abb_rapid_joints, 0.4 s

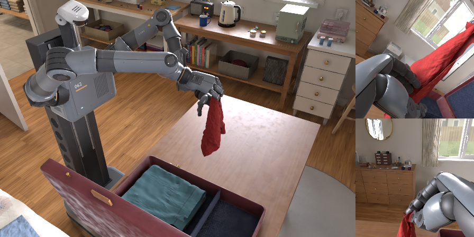R joints 132 33 -115 69 -77 26 -91, 672 168 445, 27 61 -74, 96 -12 25, 0, tips 14 44 122, 24 50 125, 6 51 127, -13 48 121. L joints -54 135 27 118 106 35 84, 594 210 273, 26 -94 -22, -96 -27 0, 30, tips 17 -24 124, 26 -70 125, 6 -70 125, -15 -70 121. Torso joints 607. Base. Camera 1116 -671 1054, -48 62 -62, 80 60 -2
T_ROB_R: MoveAbsJ [131.7,33.4,-114.9,69.2,-77.0,25.8,-91.1], vmax, fine, tool0;
T_ROB_R: g_MoveTo 0.0;
T_ROB_R: Set_thumb [13.8,44.4,122.0];
T_ROB_R: Set_index [23.7,49.8,124.7];
T_ROB_R: Set_middle [5.6,51.3,126.8];
T_ROB_R: Set_ring [-12.6,47.9,121.3];
T_ROB_L: MoveAbsJ [-54.1,134.9,27.2,118.0,105.7,35.1,83.9], vmax, fine, tool0;
T_ROB_L: g_MoveTo 29.6;
T_ROB_L: Set_thumb [16.9,-23.7,124.0];
T_ROB_L: Set_index [25.6,-69.5,124.7];
T_ROB_L: Set_middle [5.6,-70.2,124.7];
T_ROB_L: Set_ring [-14.7,-70.3,121.1];
Set_torso [607.3];
Set_base [0.0,0.0,0.0];

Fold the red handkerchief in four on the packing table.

T_ROB_R: MoveAbsJ [131.8,33.4,-114.9,69.2,-77.0,25.9,-91.1], vmax, fine, tool0;
T_ROB_R: Set_thumb [21.5,73.7,106.4];
T_ROB_R: Set_index [21.8,28.6,114.0];
T_ROB_R: Set_middle [5.6,37.2,119.0];
T_ROB_R: Set_ring [-12.2,48.7,121.3];
T_ROB_L: MoveAbsJ [-54.4,135.6,27.7,117.9,106.8,35.3,83.3], vmax, fine, tool0;
T_ROB_L: g_MoveTo 30.0;
T_ROB_L: Set_thumb [16.9,-23.4,124.0];
T_ROB_L: Set_index [25.7,-69.7,124.7];
T_ROB_L: Set_middle [5.6,-69.3,124.3];
T_ROB_L: Set_ring [-15.1,-70.2,121.2];
